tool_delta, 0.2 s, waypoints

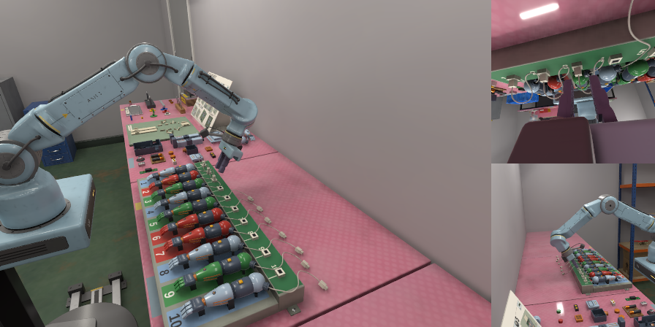R -103 425 865, -46 86 -21, 41 0 -91, 23. Base. Camera 492, -1 44 90, 100 3 0

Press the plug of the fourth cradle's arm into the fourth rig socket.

R504508486498513511500 B500500500
